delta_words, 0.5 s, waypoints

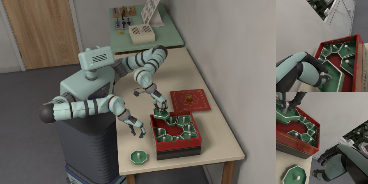R -73 955 1011, 0 100 0, 93 0 -37, 21, tips 13 23 105, 18 56 106, 3 56 106. L 47 941 1166, 1 100 0, -87 1 49, 5, tips 12 -29 105, 18 -46 106, 3 -48 105. Base. Camera 1924, -4 57 82, 100 7 0

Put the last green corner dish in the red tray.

R near 1 open 1t500500500m500500500 L left 5 down 41 near 2 tipnear 1 ccw 3 tipright 1 close 5t501493498i500504498m500503499 B500500500
